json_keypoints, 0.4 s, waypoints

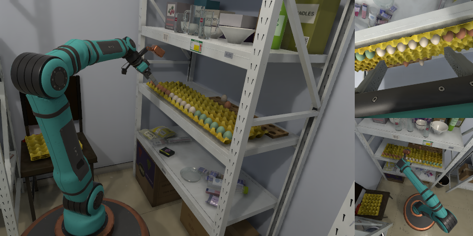R 450 -320 1076, 19 -65 -74, 96 27 0, 110. Base. Camera -827 -140 1410, 89 -24 -39, -22 -97 10
{"arm": {"points": [427.3, -242.4, 1165.0, 387.0, -337.6, 1075.9, 512.1, -302.1, 1076.2]}, "base": [0.0, 0.0, 0.000]}

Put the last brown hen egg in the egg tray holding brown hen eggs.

{"done": true}
